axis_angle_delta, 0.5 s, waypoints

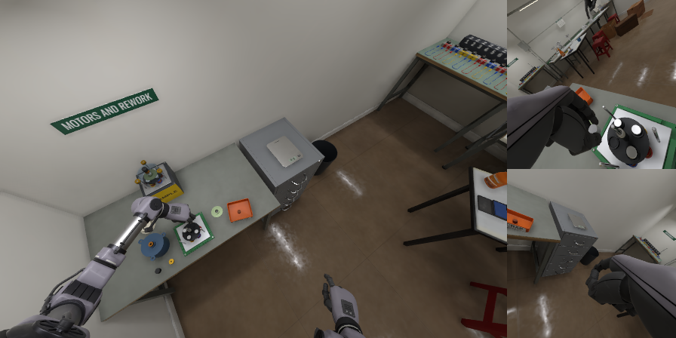R 231 -251 246, 0 -1 -100, 100 0 0, 0, tips 32 78 94, 26 110 121, 5 41 64, -11 37 59, -27 36 54. L 325 394 142, 0 0 -100, -36 93 0, 13, tips 15 -33 124, 22 -61 126, 5 -61 126, -12 -43 56, -28 -40 51. Base. Camera 223 21 1019, 47 15 -87, 31 -95 0

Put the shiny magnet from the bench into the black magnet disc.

right position: 0.0 0.0 0.0; index: 0.0 0.0 0.0; middle: 0.0 0.0 0.0; ring: 0.0 0.0 0.0; little: 0.0 0.0 0.0
left position: -0.1 0.2 -5.0; rotation: -0.04 0.04 1.00 2.4; gripper: 0.1; thumb: 0.1 -1.1 -0.3; index: 0.0 0.5 -0.2; middle: 0.0 0.6 -0.2; ring: 0.0 0.0 0.0; little: 0.0 0.0 0.0
base: 0.0 0.0 0.0
